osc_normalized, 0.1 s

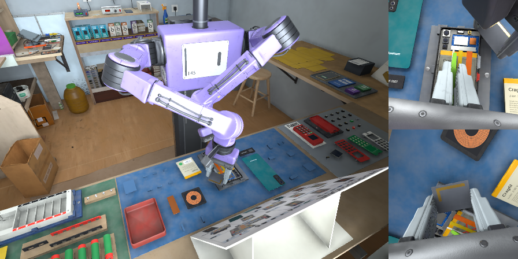R 531 -85 47, 2 -7 -100, -69 -72 4, 51. L 455 -39 53, 60 19 -78, 9 -98 -17, 10. Base. Camera 954 -294 618, -75 22 -62, 28 96 0

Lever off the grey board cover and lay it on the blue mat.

[0.006, -0.020, 0.004, -0.006, -0.007, -0.119, 0.01, 0.000, 0.000, 0.000, 0.000, 0.000, 0.000, 1.00, 0.000, 0.000, 0.000]
